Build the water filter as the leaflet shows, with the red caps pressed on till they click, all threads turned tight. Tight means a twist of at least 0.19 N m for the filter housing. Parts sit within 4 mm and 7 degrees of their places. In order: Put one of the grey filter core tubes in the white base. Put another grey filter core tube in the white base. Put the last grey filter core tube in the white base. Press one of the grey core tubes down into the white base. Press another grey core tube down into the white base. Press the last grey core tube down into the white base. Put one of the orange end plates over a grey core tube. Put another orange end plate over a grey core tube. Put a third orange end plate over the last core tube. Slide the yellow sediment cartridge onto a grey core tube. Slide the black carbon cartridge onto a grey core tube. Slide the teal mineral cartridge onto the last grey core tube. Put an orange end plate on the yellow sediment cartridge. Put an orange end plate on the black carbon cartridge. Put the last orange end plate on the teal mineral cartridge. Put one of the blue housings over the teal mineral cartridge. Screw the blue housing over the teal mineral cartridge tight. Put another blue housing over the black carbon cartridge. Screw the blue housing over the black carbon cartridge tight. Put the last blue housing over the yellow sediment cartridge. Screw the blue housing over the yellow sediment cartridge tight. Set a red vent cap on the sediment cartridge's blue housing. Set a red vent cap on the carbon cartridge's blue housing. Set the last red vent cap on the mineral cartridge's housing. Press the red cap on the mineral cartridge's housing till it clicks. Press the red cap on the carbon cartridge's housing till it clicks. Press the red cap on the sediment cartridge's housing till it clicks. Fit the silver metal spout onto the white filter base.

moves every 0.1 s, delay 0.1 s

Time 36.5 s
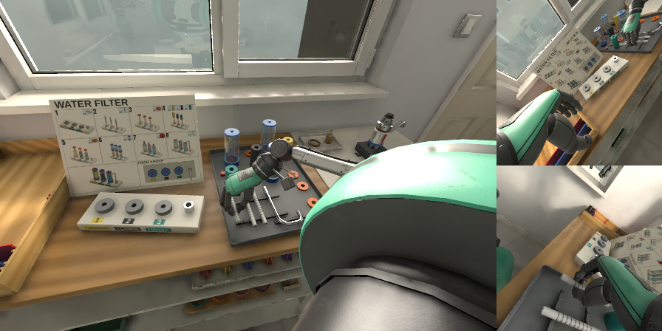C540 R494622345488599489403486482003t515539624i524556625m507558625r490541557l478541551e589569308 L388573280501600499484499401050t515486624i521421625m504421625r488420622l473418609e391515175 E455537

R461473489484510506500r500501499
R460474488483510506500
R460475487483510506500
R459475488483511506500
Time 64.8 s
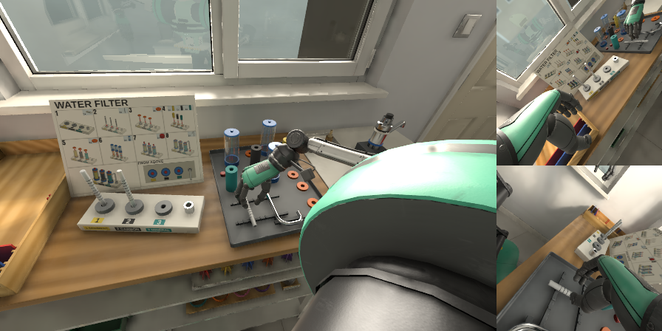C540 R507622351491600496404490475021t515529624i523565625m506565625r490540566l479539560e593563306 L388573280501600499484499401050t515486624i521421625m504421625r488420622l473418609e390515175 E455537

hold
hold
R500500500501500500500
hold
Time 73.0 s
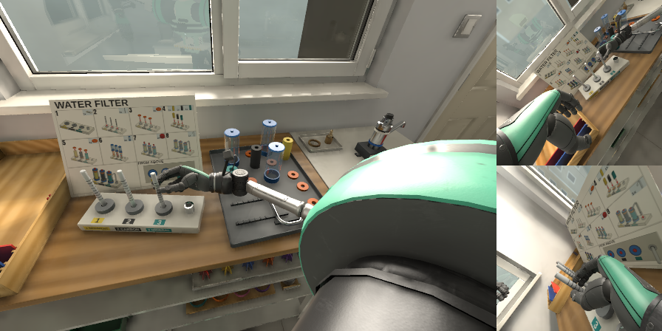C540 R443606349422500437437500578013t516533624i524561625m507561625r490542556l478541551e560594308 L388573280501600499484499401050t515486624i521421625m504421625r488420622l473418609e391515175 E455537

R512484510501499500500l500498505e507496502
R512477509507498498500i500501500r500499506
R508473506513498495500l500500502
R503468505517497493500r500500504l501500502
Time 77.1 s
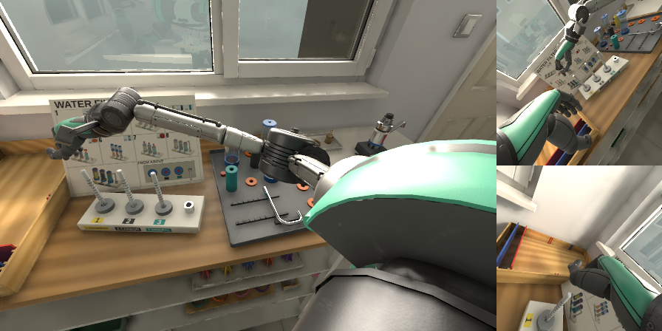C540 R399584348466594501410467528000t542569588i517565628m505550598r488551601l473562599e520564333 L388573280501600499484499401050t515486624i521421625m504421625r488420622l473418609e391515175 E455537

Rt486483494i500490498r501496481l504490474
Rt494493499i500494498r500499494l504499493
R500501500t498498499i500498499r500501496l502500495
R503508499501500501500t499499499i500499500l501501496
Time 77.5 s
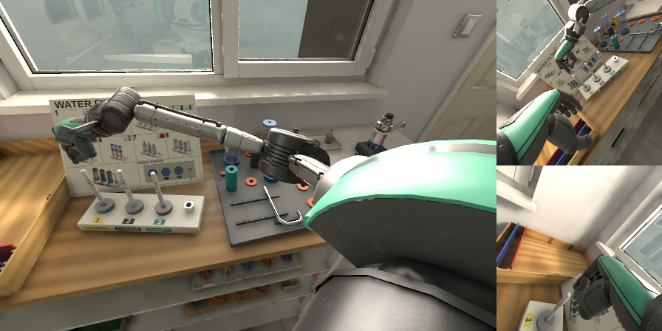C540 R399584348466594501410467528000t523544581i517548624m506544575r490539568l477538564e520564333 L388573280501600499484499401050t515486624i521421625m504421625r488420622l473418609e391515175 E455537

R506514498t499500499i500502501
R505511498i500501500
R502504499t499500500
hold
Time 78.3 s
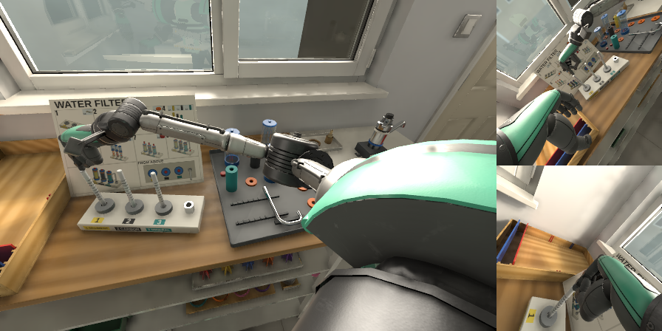C540 R400589348465594502410466528000t521544580i518546624m506544574r490541566l477539560e523566332 L388573280501600499484499401050t515486624i521421625m504421625r488420622l473418609e391515175 E455537

R501508502
R502511501i499500500
R502515500
R501517501
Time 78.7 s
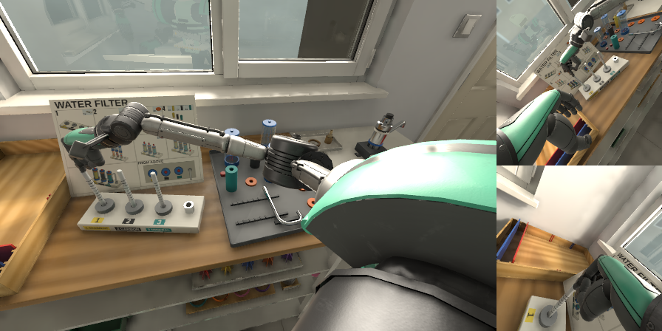C540 R400591348464593502410465527000t521544581i517549625m506544574r490541566l477539560e522567332 L388573280500600499484499401050t515486624i521421625m504421625r488420622l473418609e390515175 E455537

R500518501
R500514500
R501514500i500497499
hold
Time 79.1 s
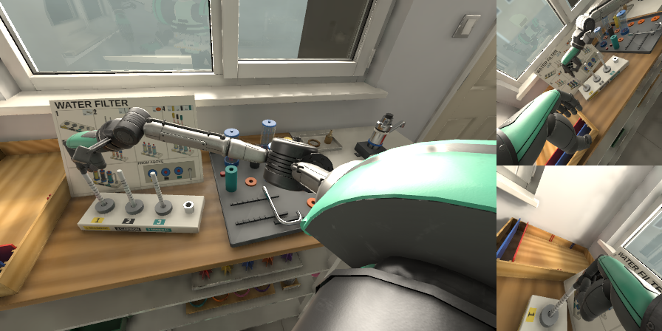C540 R399592349463593502411464527000t521544581i517551625m506544574r490541566l477539560e522568332 L387573281500600499484499401050t515486624i521421625m504421625r488420622l473418609e390515176 E455537

Ri501495498
Ri501494498
R501516501
R501518501i501492497
Ri501494498
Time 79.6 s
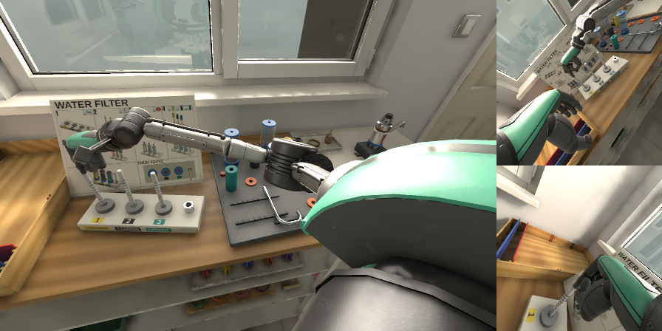C540 R399592349462593502411463527000t521544581i517551626m506544574r490541566l477539560e522568332 L388573280500600499484499401050t515486624i521421625m504421625r488420622l473418609e390515176 E455537

R501518501
hold
hold
R501508501i501493498e499496501
R501497501i501492497
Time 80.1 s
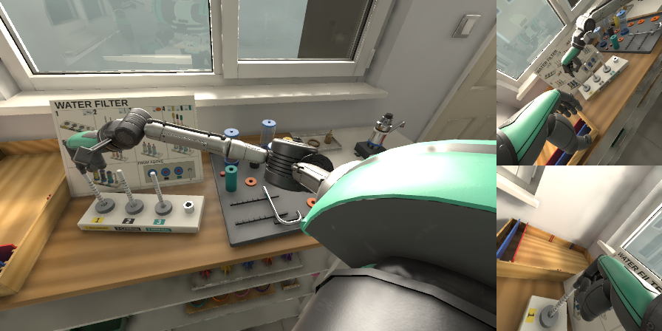C540 R399592349462593502411463527000t521544581i517552626m506544574r490541566l477539560e523569332 L387573281500600499484499401050t515486624i521421625m504421625r488420622l473418609e390515176 E455537

R500486502i501491497
R501476501i501495498
R510478499i500499500
R522488499i500503501
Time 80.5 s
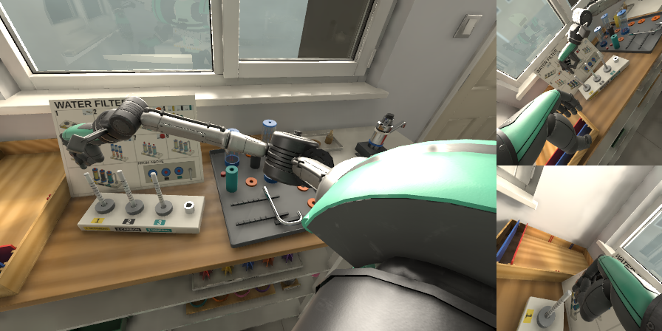C540 R401586349465594502410466527000t521544580i518543623m506544574r490541566l477539560e523565332 L388573280501600499484499401050t515486624i521421625m504421625r488420622l473418609e391515175 E455537

R535497499i499504501
R542500501i500502501
R540502501
R531502500
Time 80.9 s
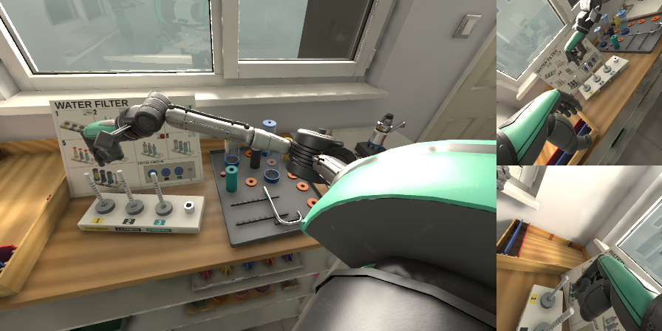C540 R415585349465593502410465527000t521544581i518545624m506544574r490541566l477539560e535565334 L388573280501600499484499401050t515486624i521421625m504421625r488420622l473418609e391515175 E455537

R518508499i499502501
R507513499
R501515499
R501514499
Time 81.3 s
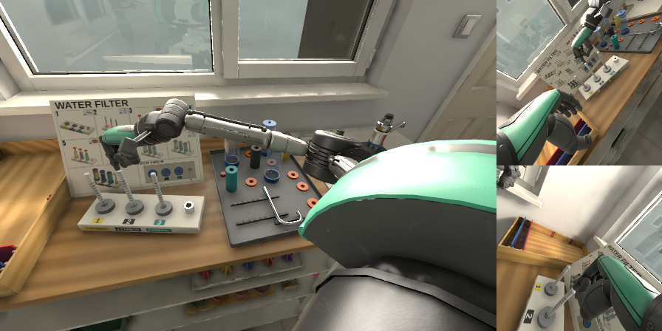C540 R421589349465594502410466527000t521544581i517548624m506544574r490541566l477539560e544565334 L388573280501600499484499401050t515486624i521421625m504421625r488420622l473418609e391515175 E455537

R501513499i500499500
R501518499
R501521500
R501524501
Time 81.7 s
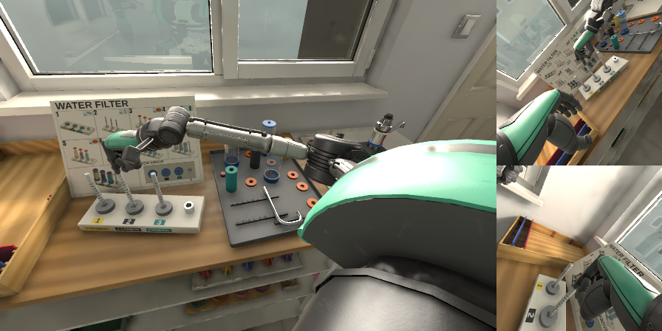C540 R421591349463593502411464527000t521544581i517550625m506544574r490541566l477539560e544566334 L387573281500600499484499401050t515486624i521421625m504421625r488420622l473418609e390515176 E455537

R501522502
hold
hold
R501508501i501495499e499497502
R501497501
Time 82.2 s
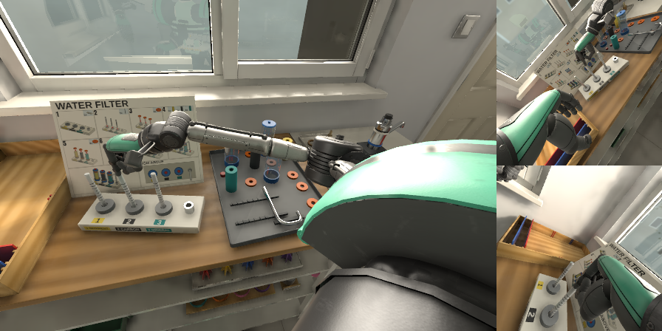C540 R421593349462593502411463527000t521544581i517551625m506544574r490541566l477539560e544567334 L387573281500600499484499401050t515486624i521421625m504421625r488420622l473418609e390515176 E455537

R500487502i501494498
R501478501i501495498
R511480500i499500500
R522489499i499503501
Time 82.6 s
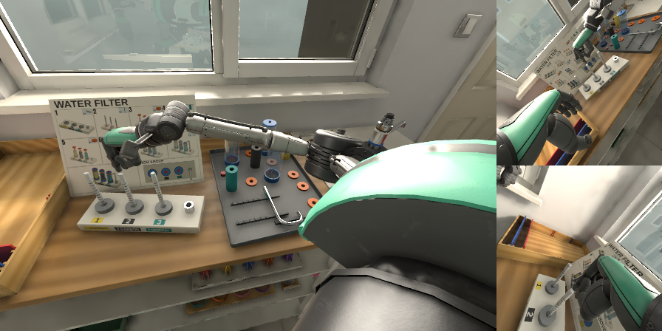C540 R422588348465594502410466527000t521544581i518545623m506544574r490541566l477539560e545564334 L388573280501600499484499401050t515486624i521421625m504421625r488420622l473418609e391515175 E455537

R534497500
R541500500
R539501500
R531502499
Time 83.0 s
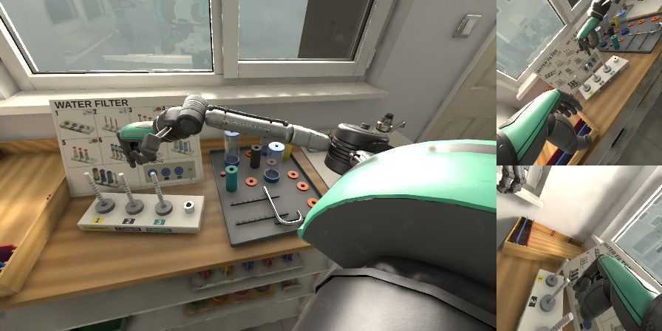C540 R434586349465594502410465527000t521544581i517547624m506544574r490541566l477539560e557560333 L388573280501600499484499401050t515486624i521421625m504421625r488420622l473418609e391515175 E455537

R518507499
R507513500
R501515500
R500513500
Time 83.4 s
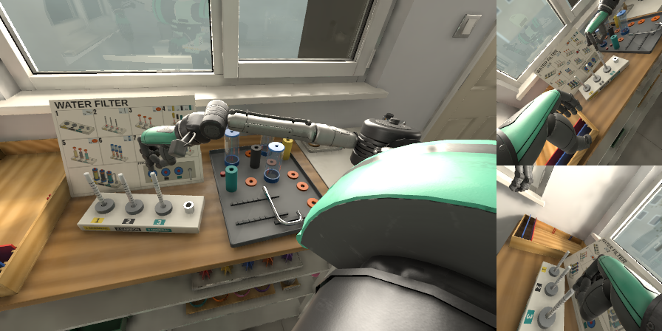C540 R442588348465593502410465527000t521544580i517546624m506544574r490541566l477539560e565556331 L388573280501600499484499401050t515486624i521421625m504421625r488420622l473418609e390515175 E455537

R501512500
R501517500i500502501
R501521501
R501523501
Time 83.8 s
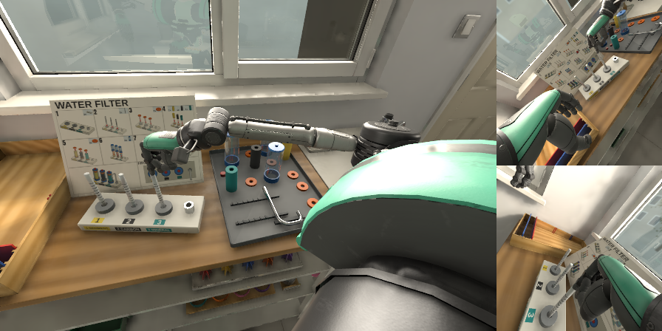C540 R442591349463593502411464527000t521544581i517549625m506544574r490541566l477539560e566557331 L388573281500600499484499401050t515486624i521421625m504421625r488420622l473418609e390515175 E455537

R501519501
R501517501499501497500i500495499
R501517501i500493498
Ri501492498
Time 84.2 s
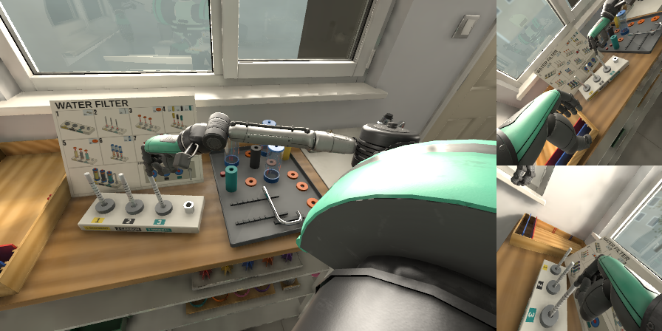C540 R442593349462593503411463527000t521544581i516556627m506544574r490541566l477539560e566558331 L387573281500600499484499401050t515486624i521421625m504421625r488420622l473418609e390515176 E455537

R501515501i501491498
R502506501i501490497
R502497501i502489497
R502491502499502497500i502489496
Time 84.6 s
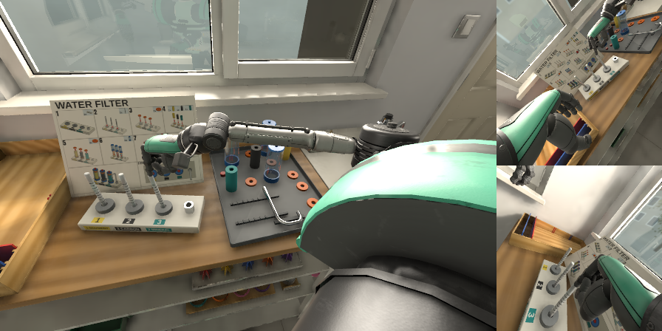C540 R442593349463593503411464527000t521544581i516555626m506544574r490541566l477539560e566558331 L388573281501600499484499401050t515486624i521421625m504421625r488420622l473418609e390515176 E455537

R504488503499504499500i502490496
R510490506498508500500i500498499
R516495508497512500500i499504502
R515499507497512500500
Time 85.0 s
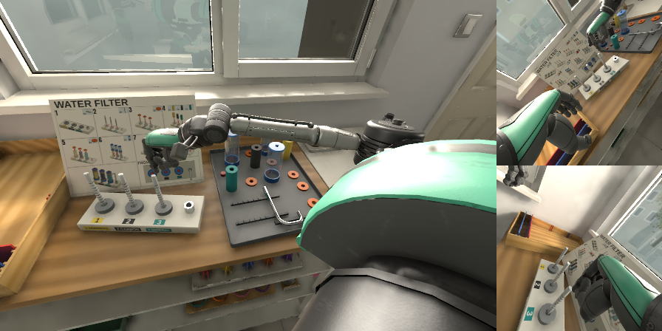C540 R445589350465594503412466533000t521544581i518542622m506544574r490541566l477539560e568555330 L388573280501600499484499401050t515486624i521421625m504421625r488420622l473418609e391515175 E455537

R511502506498509501500
R505503503i500501500
Ri500501500
hold
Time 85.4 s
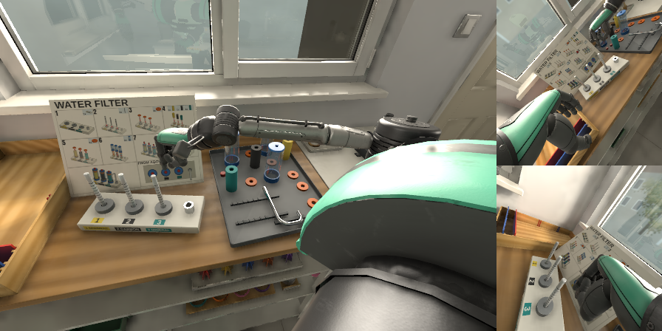C540 R449590352464593504417466545000t521544581i517547624m506544574r490541566l477539560e571553329 L388573280501600499484499401050t515486624i521421625m504421625r488420622l473418609e391515175 E455537

Ri500502501
hold
Rt500501507i499510503
Rt498493528i497528505
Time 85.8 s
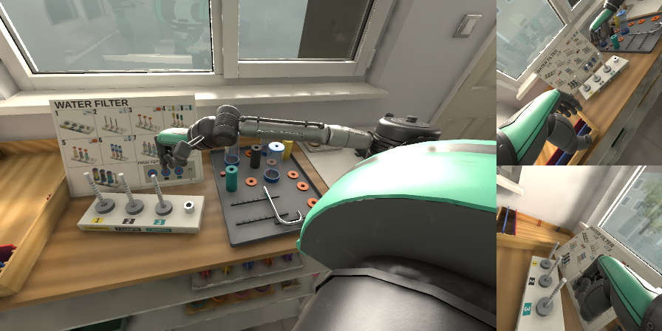C540 R449590352464593504417466545000t521544581i518548624m506544574r490541566l477539560e571553329 L388573280501600499484499401050t515486624i521421625m504421625r488420622l473418609e391515175 E455537

Rt496469542i497546502l501500500
Rt495446533i499547497
Rt497456516i500532495l501500500
Rt498473500
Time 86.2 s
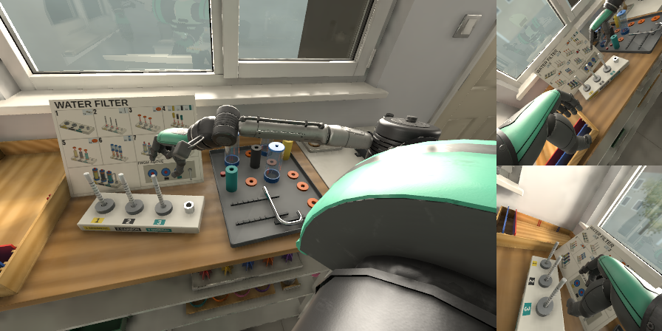C540 R449590352464593504417466545051t516505626i515597626m506544574r490541566l478539560e571553329 L388573280501600499484499401050t515486624i521421625m504421625r488420622l473418609e391515175 E455537

Rt499490498
hold
hold
hold
Rt500499500
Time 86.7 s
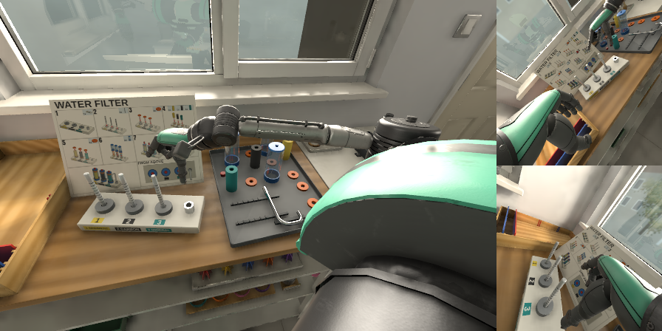C540 R449590352464593504417466545072t515488623i515604624m506544574r490541566l478539560e571553329 L388573280501600499484499401050t515486624i521421625m504421625r488420622l473418609e391515175 E455537

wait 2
R498496501499503500500t500502501i500498501
R496491503498507500500t500508501i500492501
R495487507497512500500t500513501i500488501
R497487510497516500500t500512501i500488498
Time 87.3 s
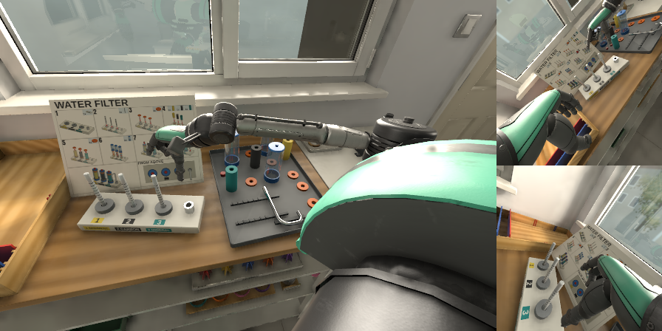C540 R448587353465593505420467551063t515493624i515598625m506544574r490541566l478539560e570554329 L388573280501600499484499401050t515486624i521421625m504421625r488420622l473418609e391515175 E455537

R504491512496518501500t500510498i500489491e495500502
R511497511496519501500t500510491i501488483
R517503510496519500500t500512484i500495491
R518506508496519500500t500508486i500497493
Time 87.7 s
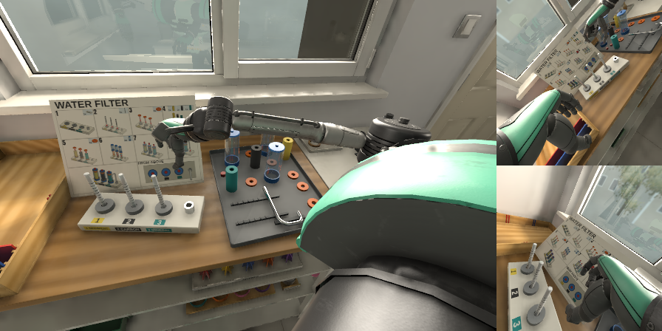C540 R451585358465593508437470571039t516509619i516581613m506544574r490541566l478539560e568555330 L388573280501600499484499401050t515486624i521421625m504421625r488420622l473418609e391515175 E455537

R519508506496519501500t500504498i500496497
R519509506496520501500t500505504i501490495m500500497r500500497l501501498
R518509505496520500500t500500498i500500499m500499500r500499500l501500500
R518509505495519500500t500505494i500498499m500499499r500500499l500500499
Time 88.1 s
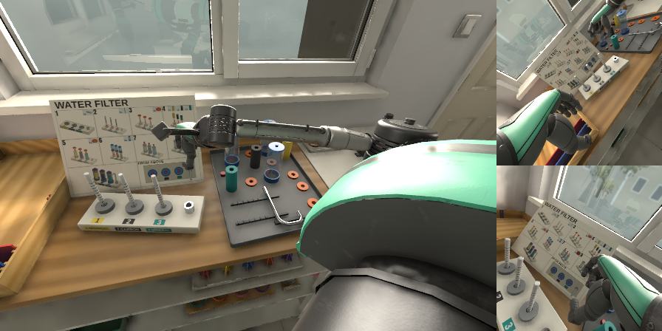C540 R458588361467593512459474588028t516517614i516574608m506544573r490541565l479539559e571554329 L388573280501600499484499401050t515486624i521421625m504421625r488420622l473418609e391515175 E455537

R518509504495519500500t500498495i499505500m500500501r500500501l500500501
R518509505496519500500i500503500
R518509504496519500500
R518510504496519500500
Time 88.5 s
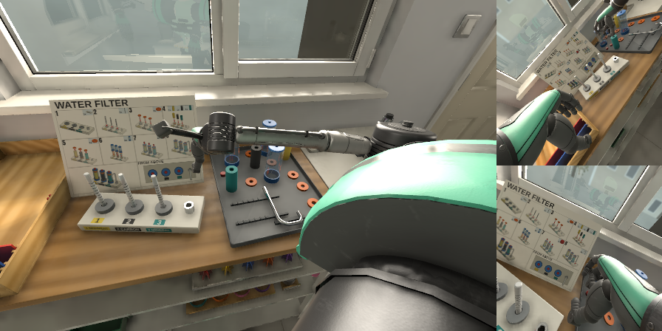C540 R466592363469594514484480597030t516516608i516578608m506544574r490540566l479539560e571556329 L388573280501600499484499401050t515486624i521421625m504421625r488420622l473418609e391515175 E455537

R518510504496519501500
R517510504495519501500
R517510504495519500500
R517511504495519500500e495505501
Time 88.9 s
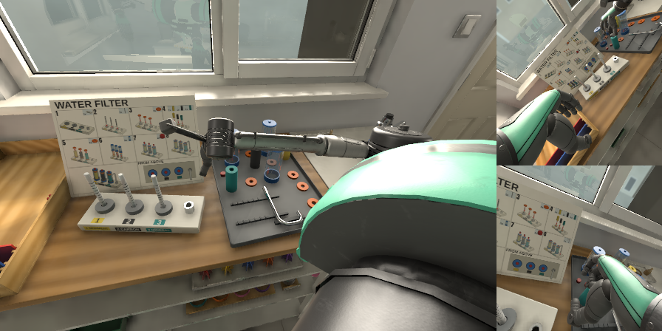C540 R473596365472595516512487598031t516515608i516579608m506544574r490540566l479539560e570558329 L388573280501600499484499401050t515486624i521421625m504421625r488420622l473418609e391515175 E455537

R518511504496519500500e496503501
R518510504496519500500
R517510504496519500500
R517511503495519500500
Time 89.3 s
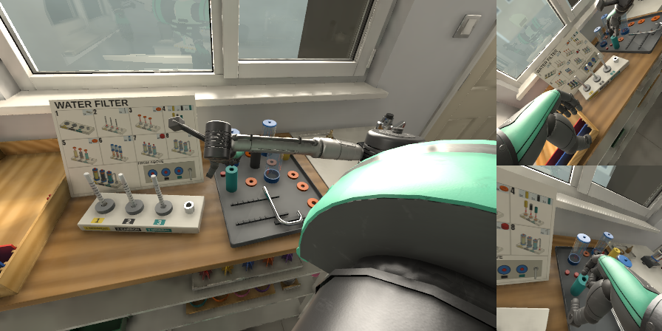C540 R481601366476595517538493592031t516515608i516579608m506544574r490540566l479539560e569559329 L388573280501600499484499401050t515486624i521421625m504421625r488420622l473418609e391515175 E455537

R517512503496519501500
R519513504496518501500
R526519507497513500500
R534525512498507499500
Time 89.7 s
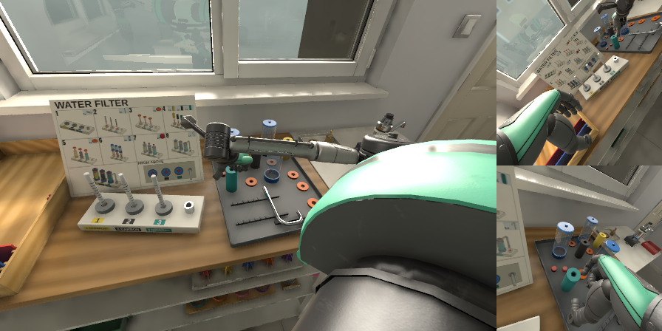C540 R488606368478596517560499580031t516515608i516579608m506544574r490540566l479539560e568562328 L388573280501600499484499401050t515486624i521421625m504421625r488420622l473418609e391515175 E455537

R537531518
R536534523
R531535527
R526533529
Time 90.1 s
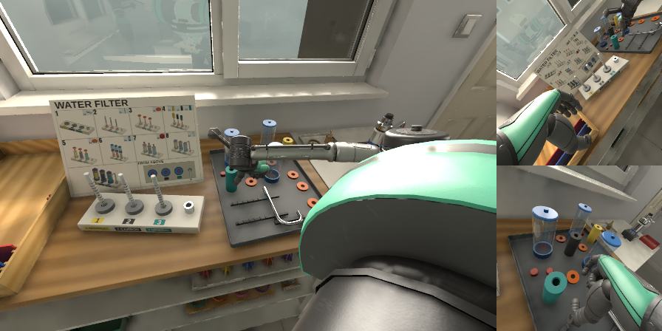C540 R503619376480597517563500578031t516515608i516579608m506544574r490540566l479539560e576556326 L388573280501600499484499401050t515486624i521421625m504421625r488420622l473418609e390515175 E455537

R517527525
R510520517
R503511508
hold
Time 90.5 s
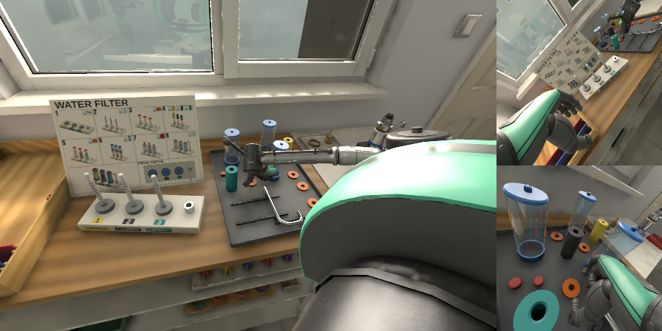C540 R509630385480597516563500578031t516515608i516579608m506544574r490540566l479539560e577556324 L388573280501600499484499401050t515486624i521421625m504421625r488420622l473418609e391515175 E455537

hold
R500499500
hold
hold
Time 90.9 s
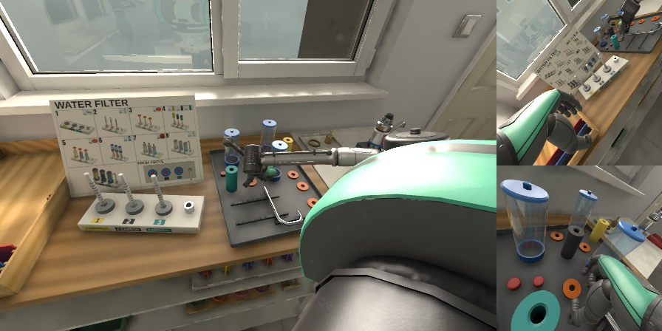C540 R509630385480597517563500578031t516515608i516579608m506544574r490540566l479539560e577557325 L388573280501600499484499401050t515486624i521421625m504421625r488420622l473418609e391515175 E455537

hold
hold
R496507502500500501500
R493514503
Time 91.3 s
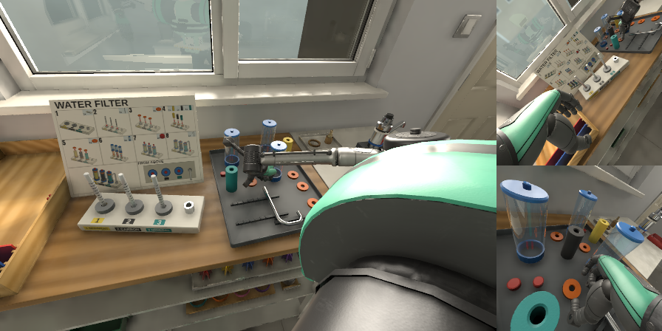C540 R509630385480597517563500578031t516515608i516579608m506544574r490540566l479539560e577557325 L388573280501600499484499401050t515486624i521421625m504421625r488420622l473418609e391515175 E455537

R493516503
R496512502
R499506501501500500500
hold
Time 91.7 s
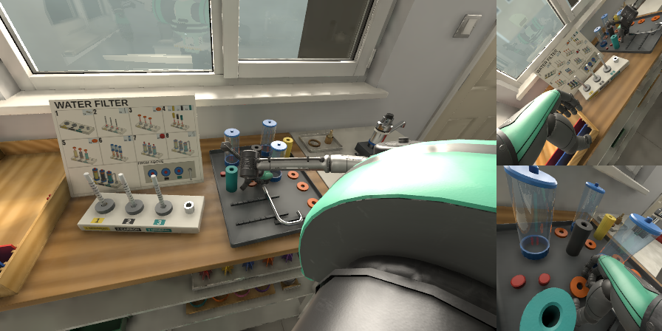C540 R507636387479596517563500578031t516515608i516579608m506544574r490540566l479539560e574562324 L388573280501600499484499401050t515486624i521421625m504421625r488420622l473418609e391515175 E455537

hold
hold
Rt500505499i500495500
Rt501510499
R500500500
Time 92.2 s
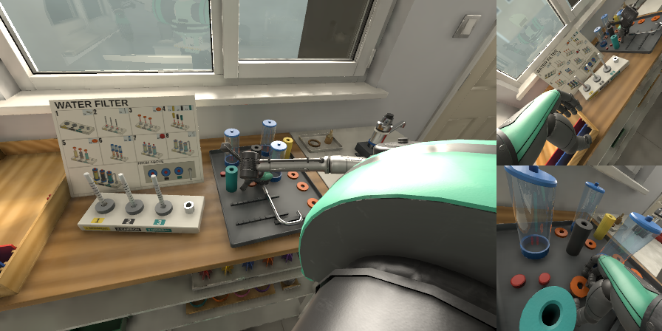C540 R507636387479596517563500578030t516516608i516578608m506544574r490540566l479539560e574562324 L388573280501600499484499401050t515486624i521421625m504421625r488420622l473418609e391515175 E455537

Rt501503499i501495499
Rt500497499i501497499
Rt500499499i501495498m500500498r500500498l500500498
Rt499502499m500500497r500500497l501500497
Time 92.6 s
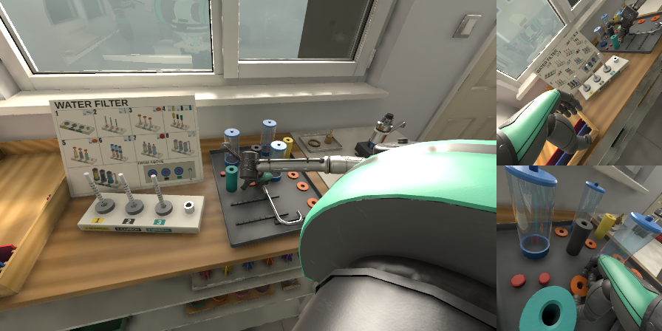C540 R507636387479596517563500578023t517521607i517573608m506544574r490540566l479539560e574562324 L388573280501600499484499401050t515486624i521421625m504421625r488420622l473418609e391515175 E455537

Rt500504499m500500497
Rt500505499i500496500m500500497r500500497l501501497
Rm500500497r500500497
Rm500500497l500500498
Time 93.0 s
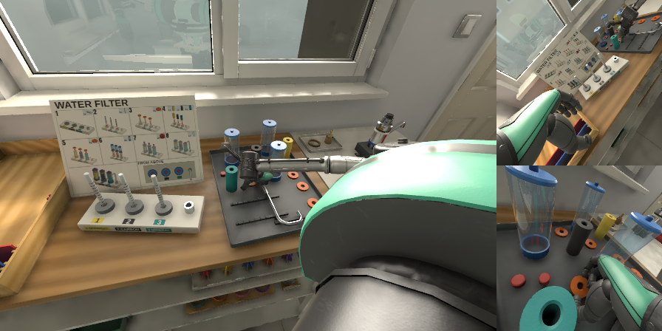C540 R507636387479596517563500578022t516521606i517572607m506544570r490540563l479540556e574562324 L388573280501600499484499401050t515486624i521421625m504421625r488420622l473418609e391515175 E455537

R500496499m500500497r500500497l500500498
R500488499
R499478495m500500497r500501498l500501498
R497469488
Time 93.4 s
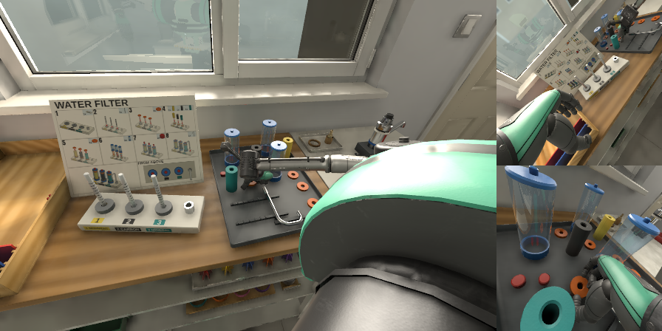C540 R507634386479596517563500578022t516521606i517572608m506544567r490540559l479540554e575561324 L388573280501600499484499401050t515486624i521421625m504421625r488420622l473418609e391515175 E455537

R494462481
R491455477m500501499r500501499
R485452477499498500500e502484503
R478454479499495500500e497489505
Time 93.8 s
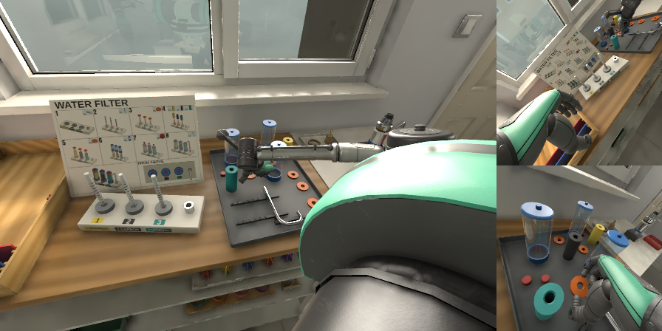C540 R504619380479596518563500578022t516521606i517572608m506544564r490541558l478541553e578554325 L388573280501600499484499401050t515486624i521421625m504421625r488420622l473418609e391515175 E455537

R473460484500490500500e494497505
R470469489500484500500
R468478494499480500500
R467484498499479500500
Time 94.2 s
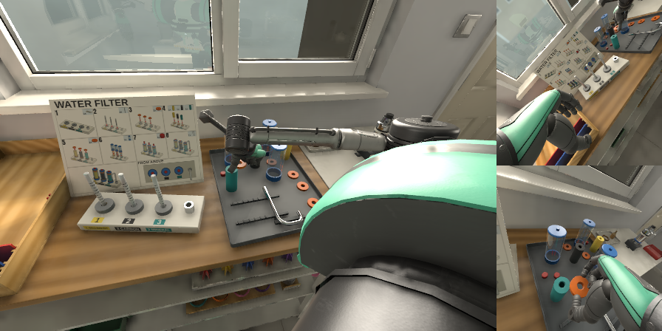C540 R494603373477596515552499585023t516521606i517572608m506545564r490542558l478541552e576552327 L388573280501600499484499401050t515486624i521421625m504421625r488420622l473418609e391515175 E455537

R465489501500480501500
R463492504500480501500
R463496506500479500500
R463497506500479500500
